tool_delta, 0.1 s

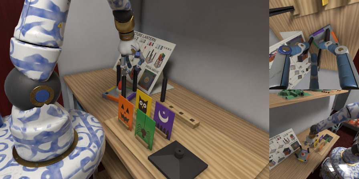R 1 304 790, 16 95 25, -98 13 13, 28, tips 0 -22 146, 19 11 147, -20 11 146. Base. Camera 496, 2 46 89, 100 -5 0

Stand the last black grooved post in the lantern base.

R496448494502501512499t500500500i500500500m500501500 B500500500
